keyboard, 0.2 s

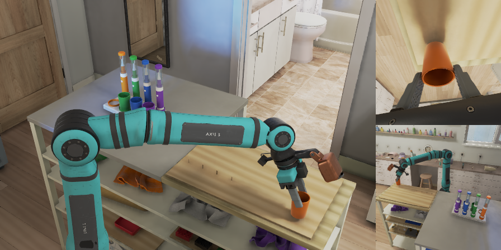R 331 875 940, 39 90 -18, 42 0 91, 52. Base. Camera 1856, -1 55 84, 100 1 0

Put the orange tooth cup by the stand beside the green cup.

> a38 r16 w26 x4
